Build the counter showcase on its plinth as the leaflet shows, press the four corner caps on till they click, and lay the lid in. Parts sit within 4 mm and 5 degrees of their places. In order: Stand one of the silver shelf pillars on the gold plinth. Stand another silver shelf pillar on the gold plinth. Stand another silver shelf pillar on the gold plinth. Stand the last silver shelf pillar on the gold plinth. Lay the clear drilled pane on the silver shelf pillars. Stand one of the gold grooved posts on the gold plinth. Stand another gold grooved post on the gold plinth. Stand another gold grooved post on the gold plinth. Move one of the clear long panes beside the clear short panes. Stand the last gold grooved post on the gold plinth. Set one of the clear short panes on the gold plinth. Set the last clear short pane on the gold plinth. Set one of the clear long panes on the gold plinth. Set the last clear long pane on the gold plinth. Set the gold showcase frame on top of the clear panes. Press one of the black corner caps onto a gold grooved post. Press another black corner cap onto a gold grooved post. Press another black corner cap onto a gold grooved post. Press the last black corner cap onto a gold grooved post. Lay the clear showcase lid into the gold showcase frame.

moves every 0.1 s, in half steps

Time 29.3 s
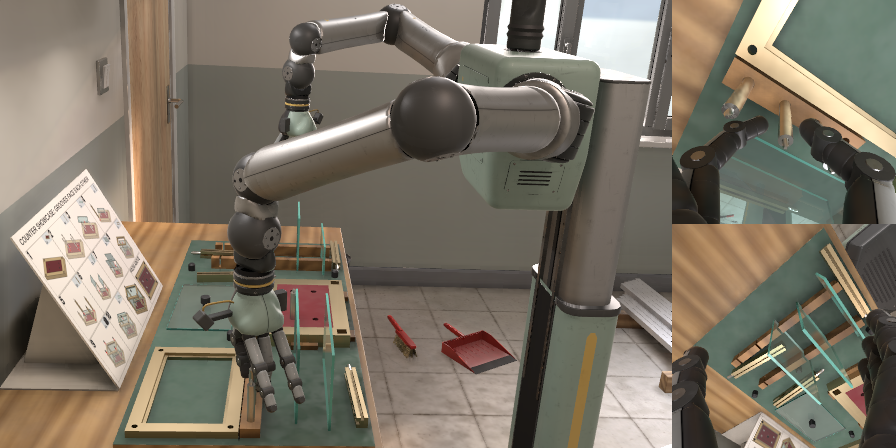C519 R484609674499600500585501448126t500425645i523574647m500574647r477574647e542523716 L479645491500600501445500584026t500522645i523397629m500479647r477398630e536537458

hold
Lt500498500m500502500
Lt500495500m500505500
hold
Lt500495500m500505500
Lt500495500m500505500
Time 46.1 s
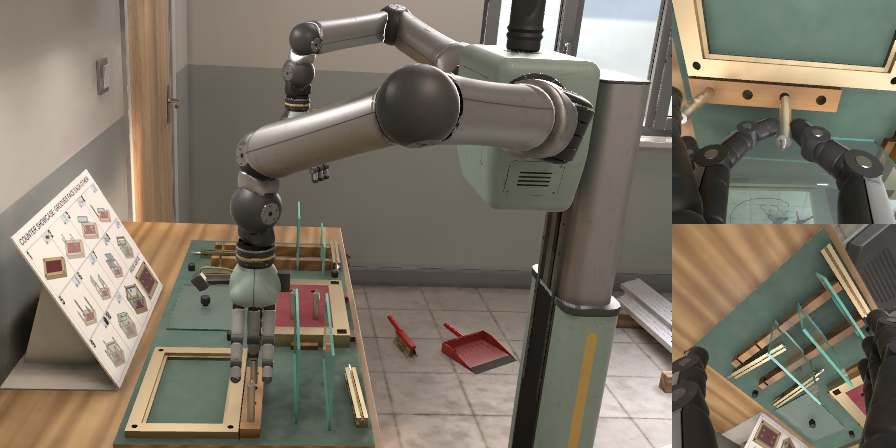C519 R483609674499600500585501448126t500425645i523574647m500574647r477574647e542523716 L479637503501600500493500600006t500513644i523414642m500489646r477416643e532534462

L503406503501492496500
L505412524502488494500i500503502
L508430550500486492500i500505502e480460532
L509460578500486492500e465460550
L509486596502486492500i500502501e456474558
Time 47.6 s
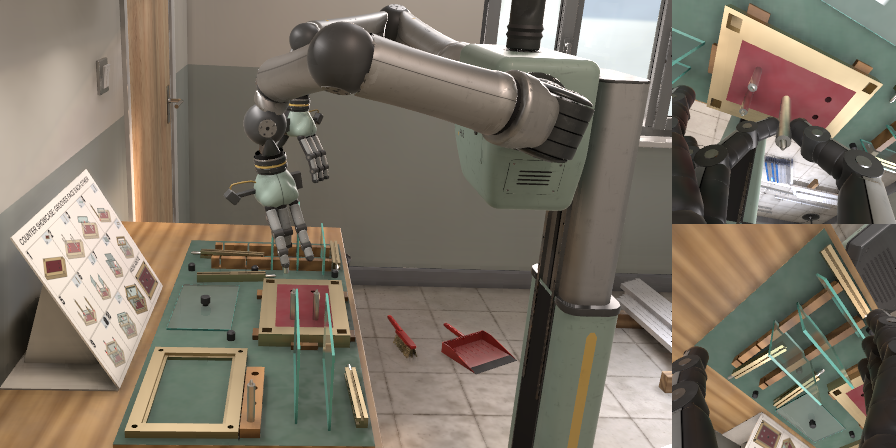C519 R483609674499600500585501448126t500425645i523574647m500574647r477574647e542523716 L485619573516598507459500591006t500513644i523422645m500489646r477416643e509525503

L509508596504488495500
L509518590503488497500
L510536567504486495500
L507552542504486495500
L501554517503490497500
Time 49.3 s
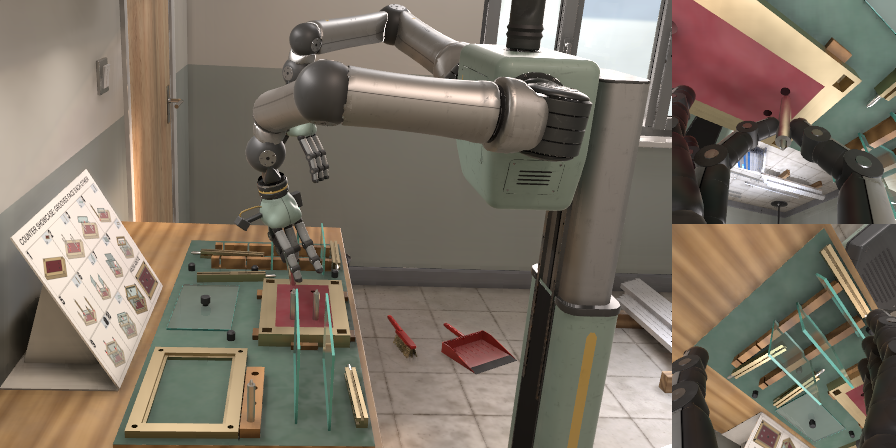C519 R484609674499600500585501448126t500425645i523574647m500574647r477574647e542523716 L486635592521597513446500584006t500513644i523422645m500489646r477416643e504540520

hold
L501500498
L502504499498500499500
L502506499496500499500
L502506499
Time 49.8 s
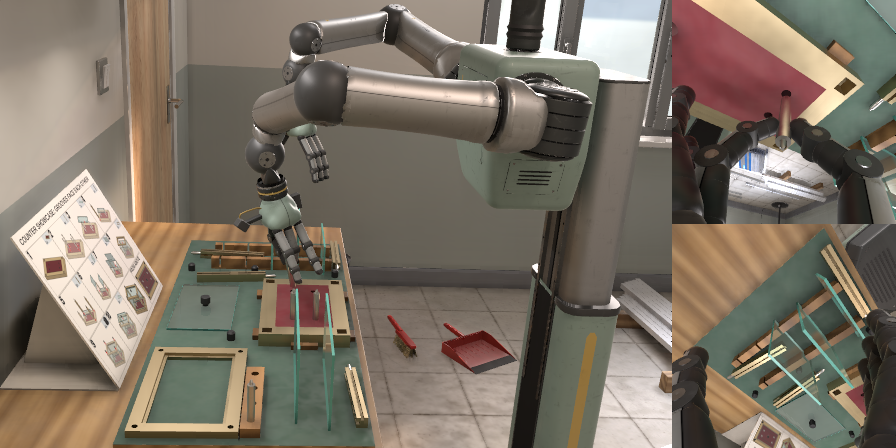C519 R484609674499600500585501448126t500425645i523574647m500574647r477574647e542523716 L486636592521597512446502584006t500513644i523422645m500489646r477416643e503540521

L502506501499500498500
L502508501497502497500
L502508499
L502506499
L501504496
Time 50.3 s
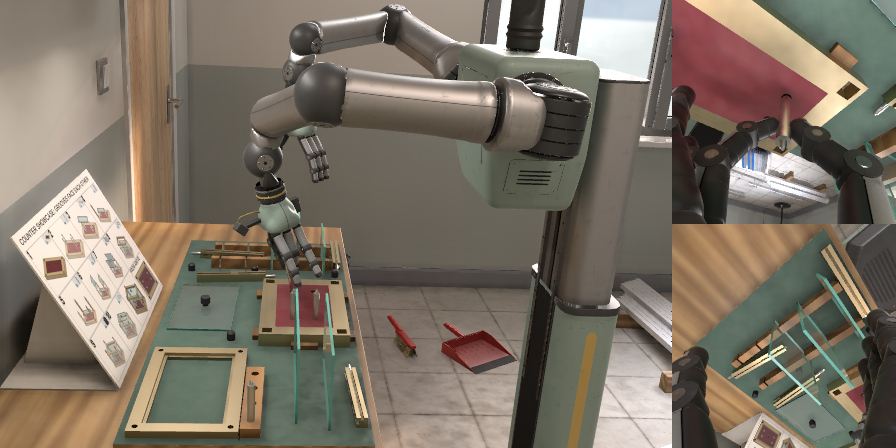C519 R484609674499600500585501448126t500425645i523574647m500574647r477574647e542523716 L486639593523597510446504584006t500513644i523422645m500489646r477416643e503541524

L498502493
L499500496496500505500
L508498502492500512500
L513498506491500518500
L513498506489498518500
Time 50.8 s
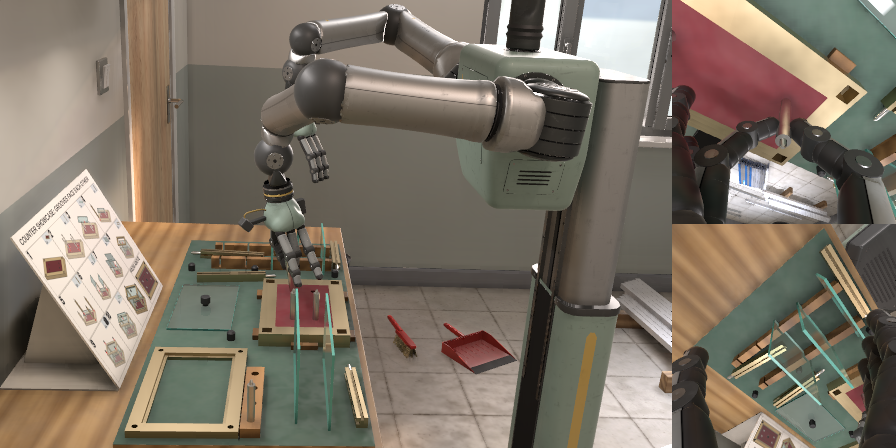C519 R484609674499600500585501448126t500425645i523574647m500574647r477574647e542523716 L487639593514599504446504584006t500513644i523422645m500489646r477416643e503540526

L513498504489500518500
L513498504489500518500
L512502503492500514500
L508504502
L506506502
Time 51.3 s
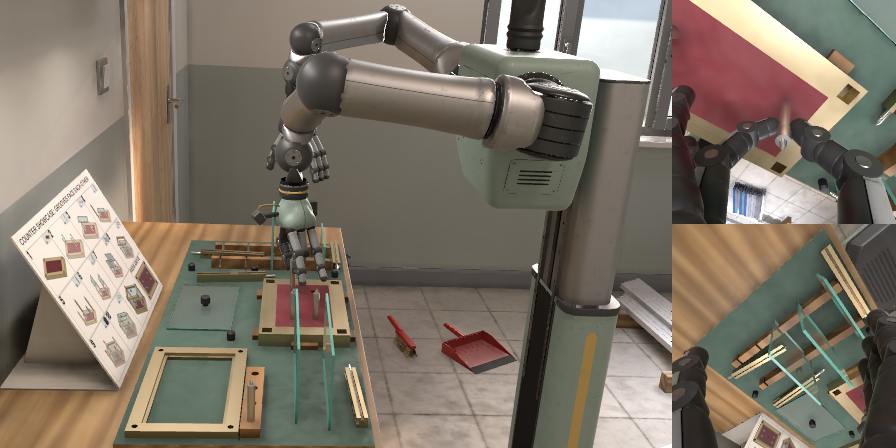C519 R484609674499600500585501448126t500425645i523574647m500574647r477574647e542523716 L489640594502600497445504584006t500513644i523422645m500489646r477416643e504538531

L504508499
L502508499
L502508499
L502508499
L502506499
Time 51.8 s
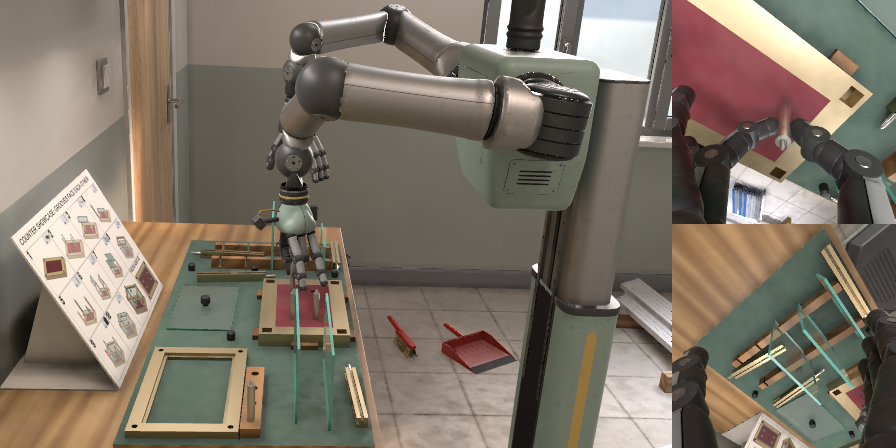C519 R484609674499600500585501448126t500425645i523574647m500574647r477574647e542523716 L489643595503600497445504584006t500513644i523422645m500489646r477416643e504540531

L502506499499500502500
L503506497
L503504497
L502502499
hold
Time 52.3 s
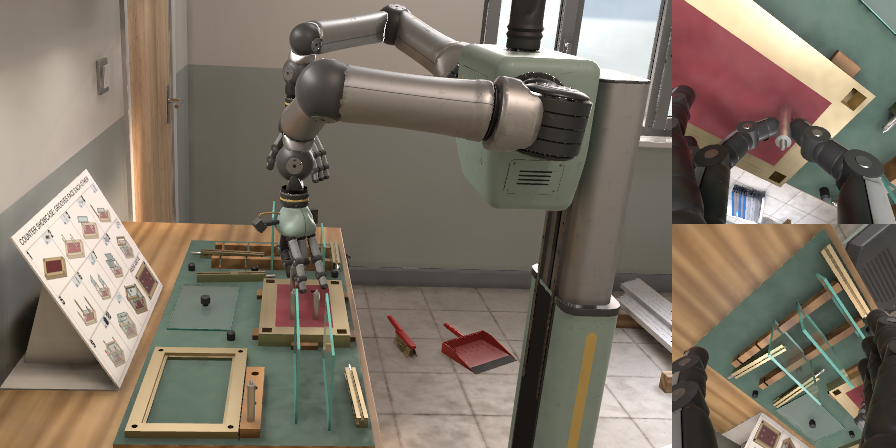C519 R484609674499600500585501448126t500425645i523574647m500574647r477574647e542523716 L489644595502600497445504584006t500513644i523422645m500489646r477416643e504540532

hold
Lt500488495m500520491
Lt500495498m500508497r500498499
Lt500501500m500500501r500499500
Lm500499500
Lt500501500
Lt500501500m500500499r500501500
Lt500503500i500495498m500497499r500497498
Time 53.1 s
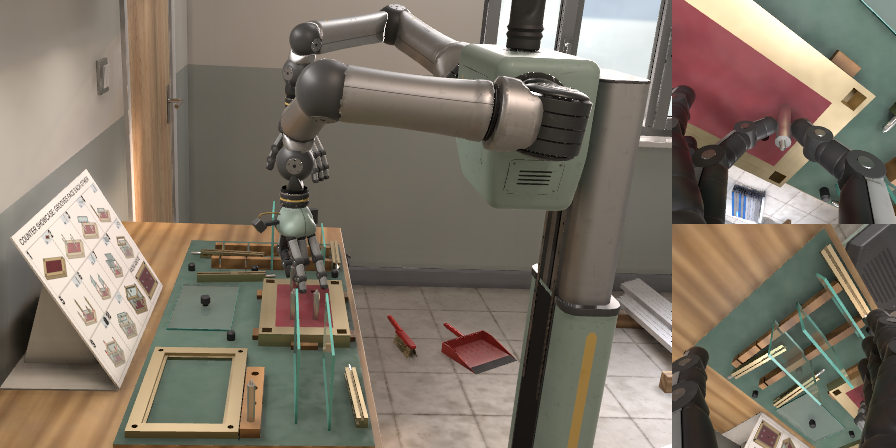C519 R484609674499600500585501448126t500425645i523574647m500574647r477574647e542523716 L489644595502600497445504584011t500515644i523422645m500487647r477416643e504541532

Lt500508500i500490495m500493499r500492495
Lt500508500i500486492m500492500r500487491
Lt500505500i500487492m500495500
Li500488492m500498501
Li500489492r500496497
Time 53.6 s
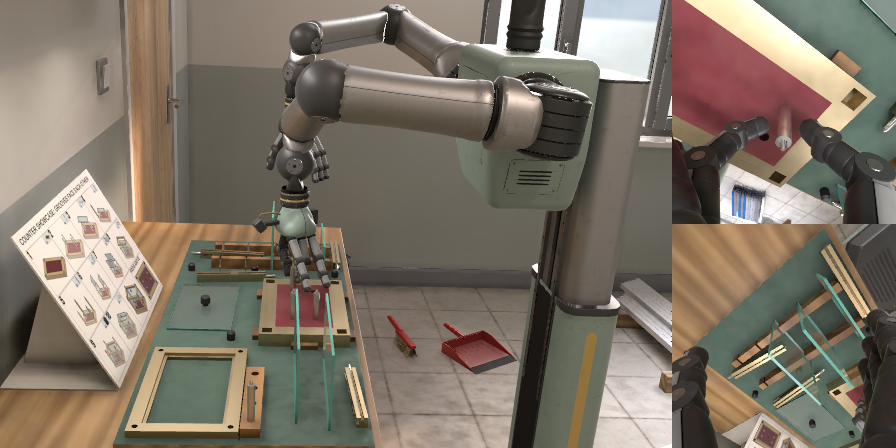C519 R484609674499600500585501448126t500425645i523574647m500574647r477574647e542523716 L489644595502600497445504584025t500522645i523404635m500480646r477407637e504541532

Li500492493r500495496
Lr500490492
Li500496496r500493494
L503496497i500496496r500493494
L503474497i500496496
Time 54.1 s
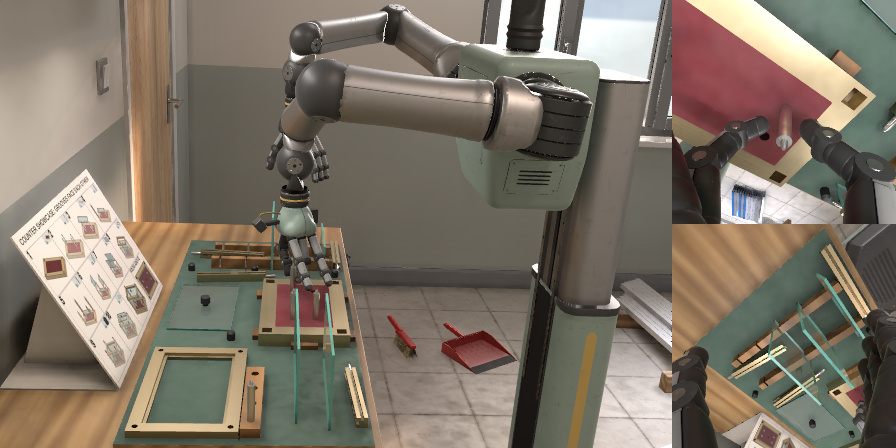C519 R483609674499600500585501448126t500425645i523574647m500574647r477574647e542523716 L489643594502600497445504584025t500522645i523401632m500480647r477399631e504540532

L501448498e504462495
L500424500502496501500r500499499e509438498
L501408496502492501500e514424496
L500408479500488500500e515430477
L498422456500486500500i500496496m500499500e518432459
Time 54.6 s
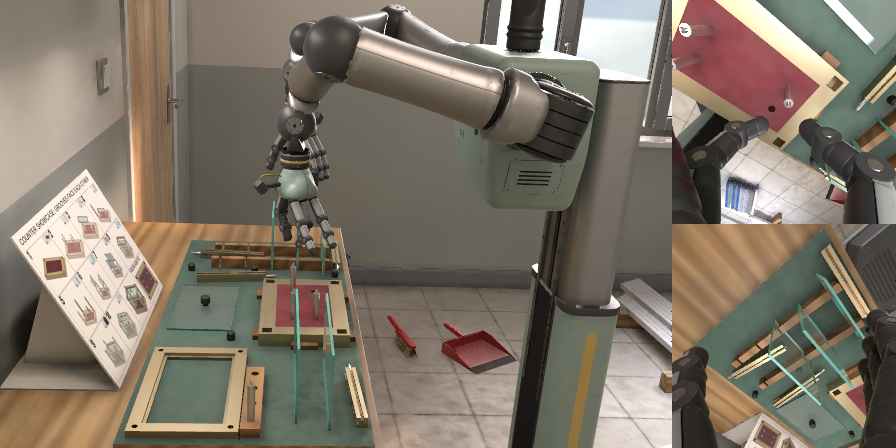C519 R484609674499600500585501448126t500425645i523574647m500574647r477574647e542523716 L489622592501600498440503580025t500522645i523401633m500480647r477397629e506524528

L495452426502486501500e516450436
L493480402500488500500
L495498394501490498500
L495500394501492498500i500496496
L495500394500492500500
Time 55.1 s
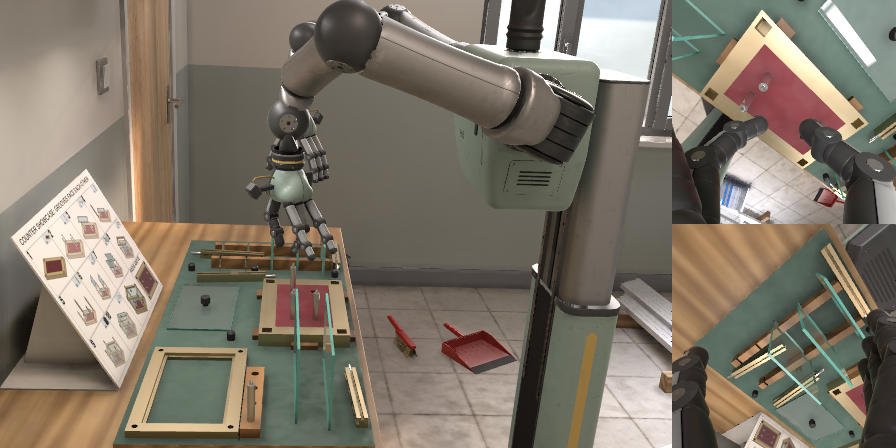C519 R483609674499600500585501448126t500425645i523574647m500574647r477574647e542523716 L487618565502600499432502573026t500522645i523402633m500479647r477397629e511517505

L494500398500490500500
L494498398500490500500e531498423
L495498396500492500500i500496496e536494427
L495500396500492500500
L495500396499490502500
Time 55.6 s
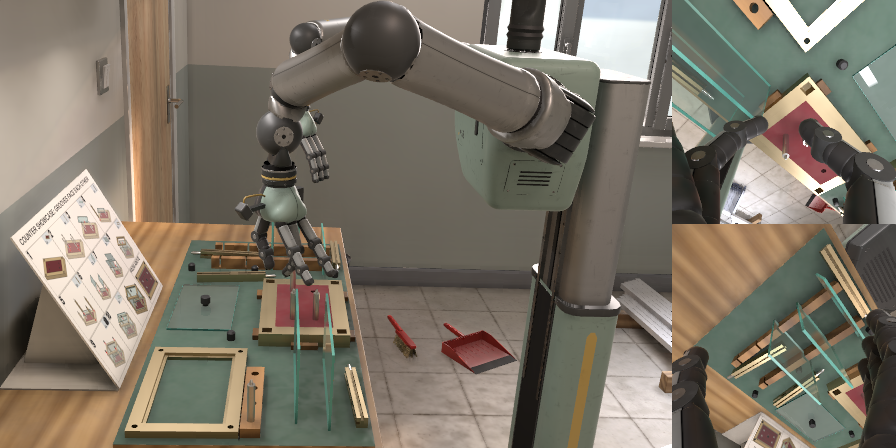C519 R484609674499600500585501448126t500425645i523574647m500574647r477574647e542523716 L485618537501600500426501567026t500522645i523402633m500479647r477397629e521517482

L493500396499490502500
L495498396500490500500i500496496
L495498396500490500500
L494498398500490500500e541506453
L495500396498490499500e539506459
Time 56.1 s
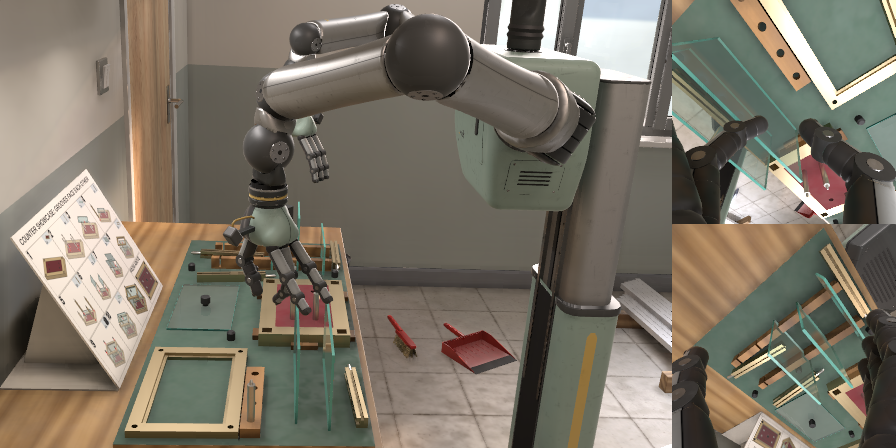C519 R484609674499600500585501448126t500425645i523574647m500574647r477574647e542523716 L482618509501600500420501560026t500522645i523403634m500479647r477397629e533520465

L493500396499490502500i500496496e540508462
L495502396500490500500
L496506399500490500500
L495524415499490502500
L498544437499488502500
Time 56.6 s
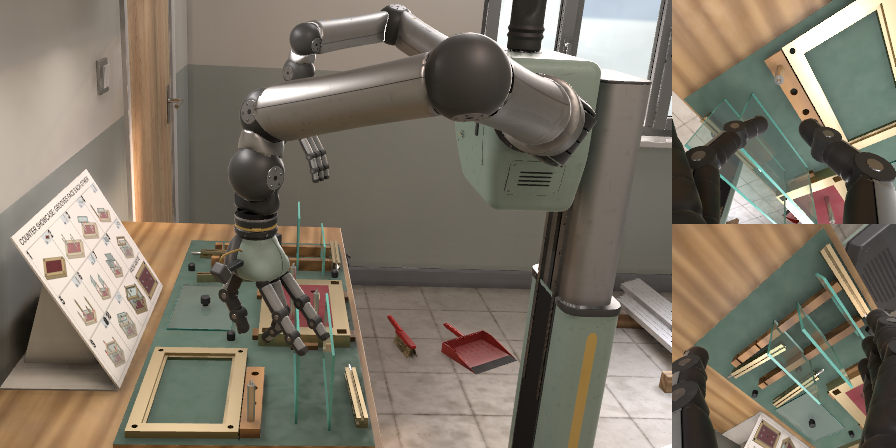C519 R484609674499600500585501448126t500425645i523574647m500574647r477574647e542523716 L481622483501600501414500552026t500522645i523403634m500479647r477397629e544524455

L500550465498488499500i500496497
L501550484498490499500e491536495
L499540496499494502500
L502526499499496502500i500496496
L504512501
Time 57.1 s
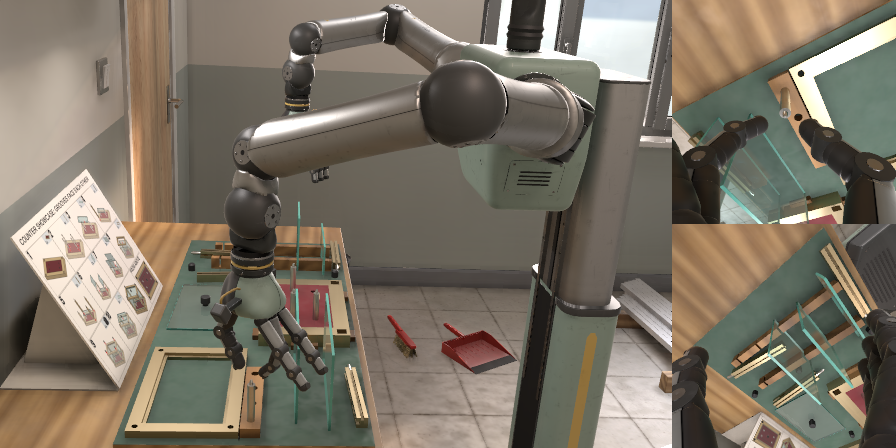C519 R483609674499600500585501448126t500425645i523574647m500574647r477574647e542523716 L480633480501600500411501546026t500522645i523400632m500479647r477397629e543531454

Li500496497
hold
hold
Li500499499
hold
L501498502
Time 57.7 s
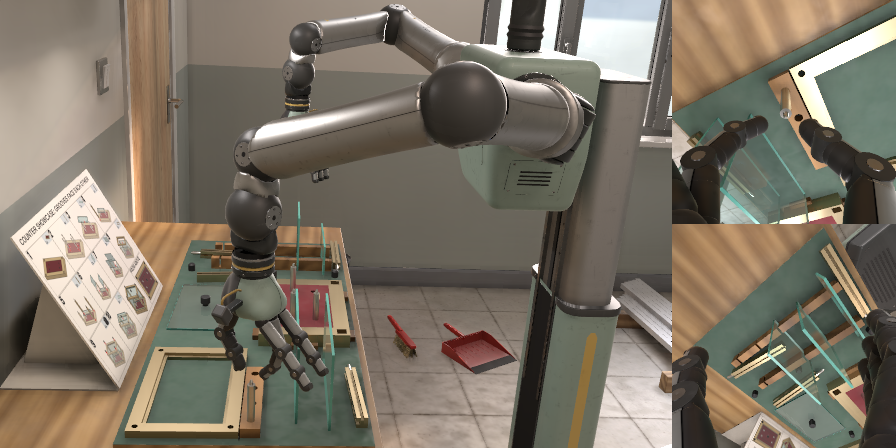C519 R484609674499600500585501448126t500425645i523574647m500574647r477574647e542523716 L480633480501600500411500545026t500522645i523397629m500479647r477397629e543531454

L501498504
L501498502
hold
hold
L502516499
L502532499e491522502
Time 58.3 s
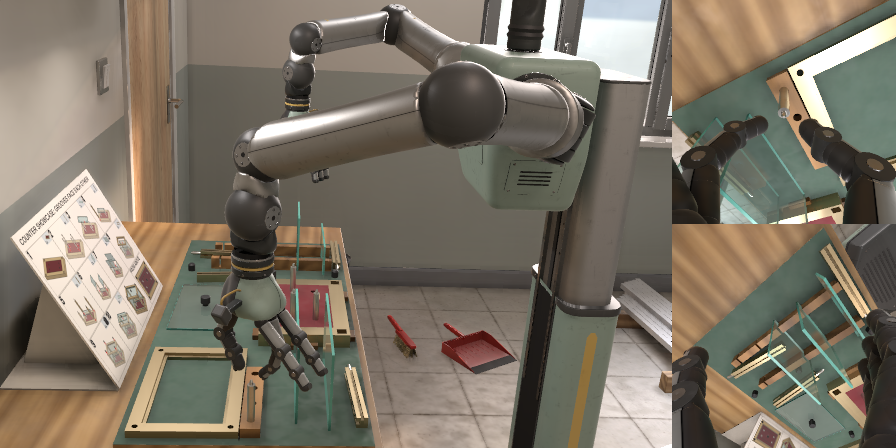C519 R484609674499600500585501448126t500425645i523574647m500574647r477574647e542523716 L480635480501600500411500546026t500522645i523398629m500479647r477397629e542532454

L502540501e489534501
L502540501
L502532499
L504522499
L502510501
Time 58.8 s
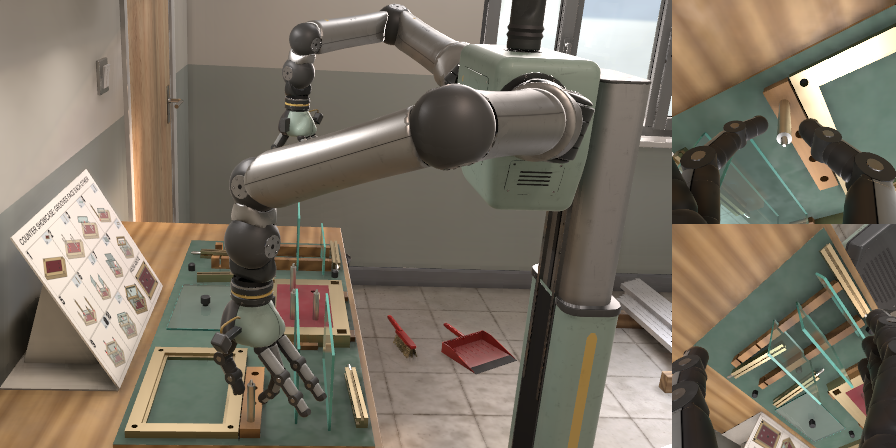C519 R483609674499600500585501448126t500425645i523574647m500574647r477574647e542523716 L480644480501600500411500546026t500522645i523398629m500479647r477397629e541538454

hold
hold
Lt500499501m500502500
Lt500496501m500506500
Lt500496500
Lt500495500m500506500
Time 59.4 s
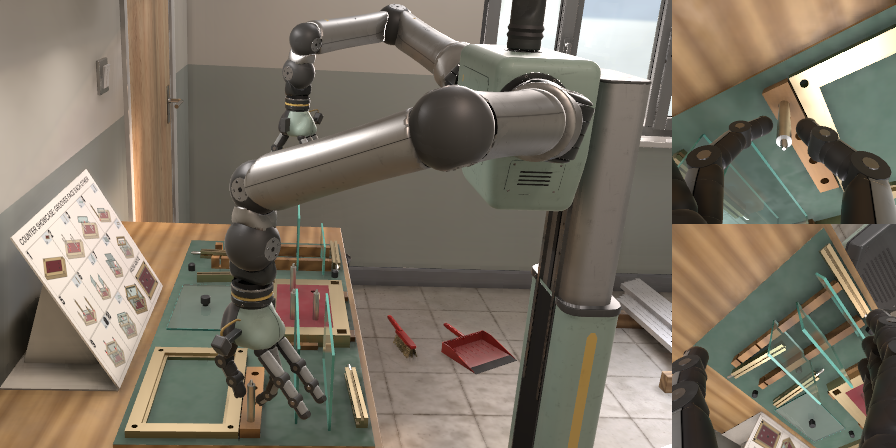C519 R484609674499600500585501448126t500425645i523574647m500574647r477574647e542523716 L480645480501600500411500546018t500519645i523398629m500484647r477397629e541538454

Lt500494500m500506500
Lm500506500
Lt500495500m500506500
Lt500499499m500502499
Lt500493497i500502502m500510495r500502502
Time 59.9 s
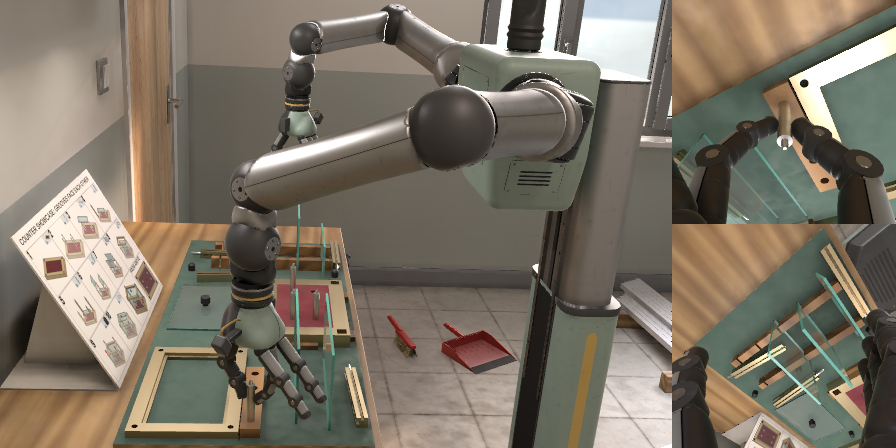C519 R484609674499600500585501448126t500425645i523574647m500574647r477574647e542523716 L480645480501600500411500546009t500515645i523398629m500488647r477397629e541538454

Lt500487494i500506505m500520490r500505504
Lt500483492m500525486r500506505
Li500506505m500524487r500506505
Li500506505r500506505
Li500506505r500506505
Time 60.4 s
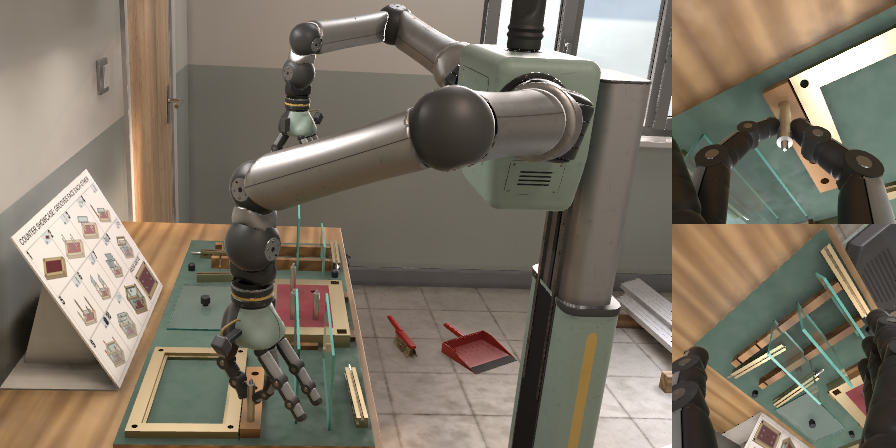C519 R484609674499600500585501448126t500425645i523574647m500574647r477574647e542523716 L480645480501600500411500546006t500513644i523405636m500490646r477405636e541538454

Li500507505r500507505
L502494501
L502470501
L502442499i500502501r500503502
L504418501502502501500i500502501r500503502
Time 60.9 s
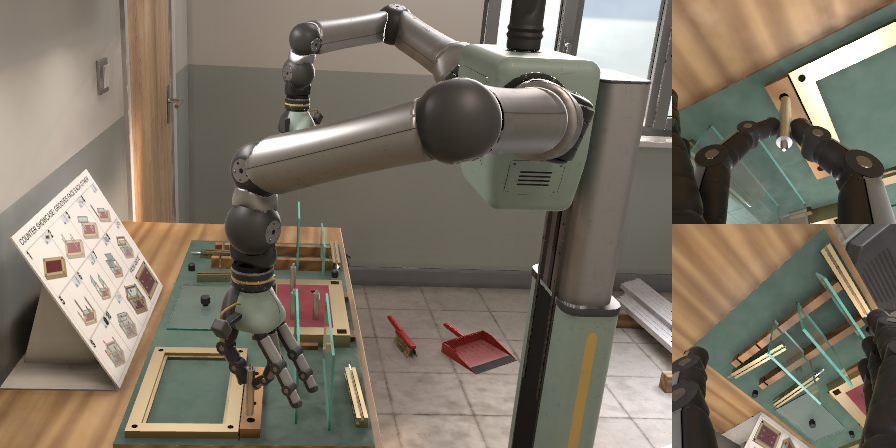C519 R483609674499600500585501448126t500425645i523574647m500574647r477574647e542523716 L480636480500600500411500546006t500513644i523412640m500490646r477412640e542536453

L506404502502504499500i500503501
L504396501503506497500i500504502
L504398507503508497500i500504502e505448510
L508408531503512497500i500505503e499440518
L511426562506512495500e488442528
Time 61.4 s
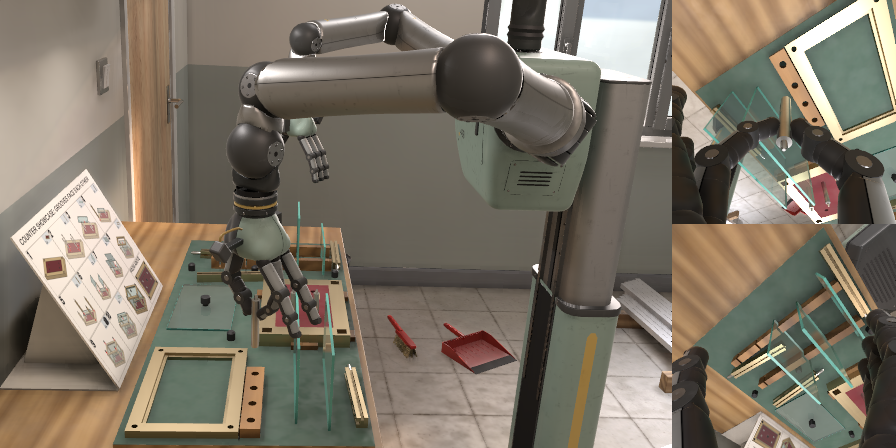C519 R484609674499600501585501448126t500425645i523574647m500574647r477574647e542523716 L481610485502600503415500553006t500513644i523418643m500490646r477414642e546524454

L515458584506510495500e478454533
L515482598503510497500e469470535
L518496603503510497500
L517498605505510497500
L518500603505510497500
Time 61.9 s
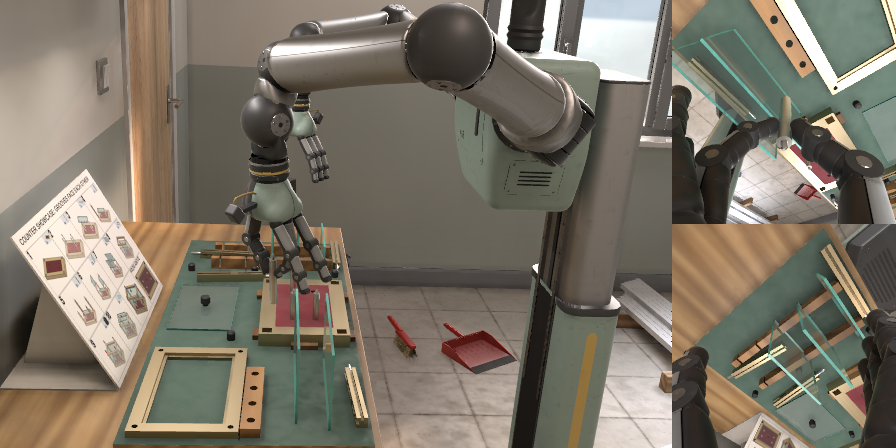C519 R483609674499600500585501448126t500425645i523574647m500574647r477574647e542523716 L485606512506600506420501560006t500513644i523420645m500490646r477414642e539516462

L517498605505510497500
L517498605506510495500e454490551
L518498603506510495500e455488556
L518498601503510497500
L518498601505510497500
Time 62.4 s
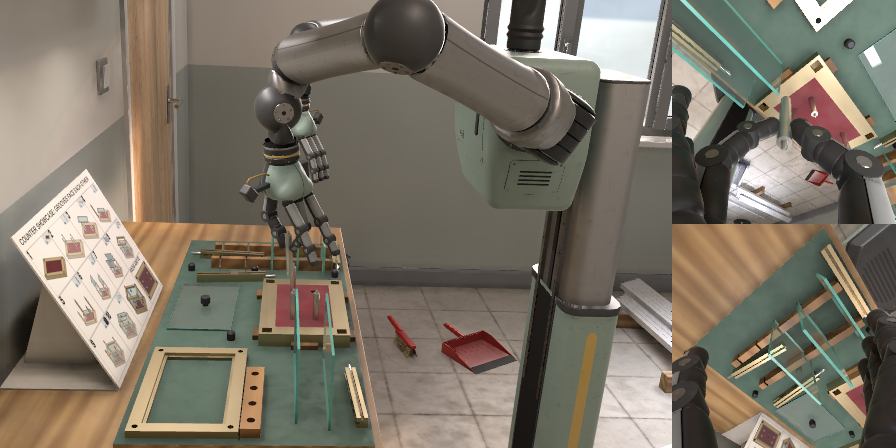C519 R484609674499600500585501448126t500425645i523574647m500574647r477574647e542523716 L490606541510599508427502568006t500513644i523420645m500490646r477414642e527514476

L518498603505510497500
L516500603505510497500
L517498601505510497500
L518498601505510497500e466500575
L518498601505510497500e469500578
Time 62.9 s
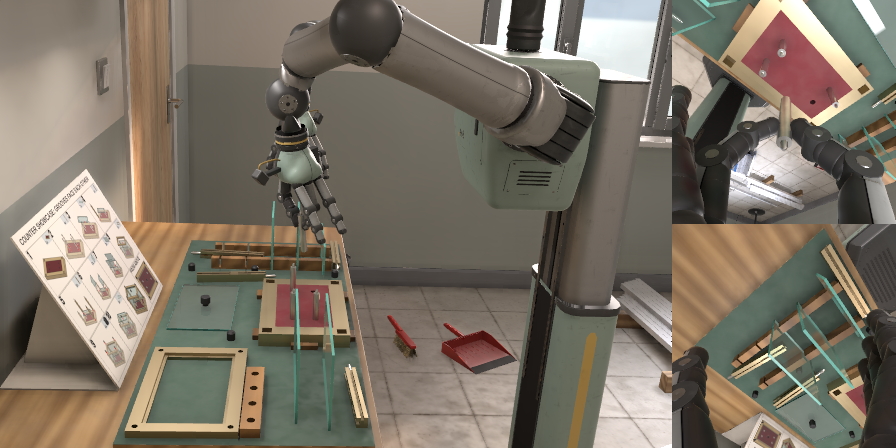C519 R483609674499600500585501448126t500425645i523574647m500574647r477574647e542523716 L494606570514598511434501575006t500513644i523420645m500490646r477414642e516514494

L518500601505510497500e471506579
L518512597505510497500e472514581
L516530590505510497500e473528578
L509558561505510497500e473550557
L507582533505510497500e475562536
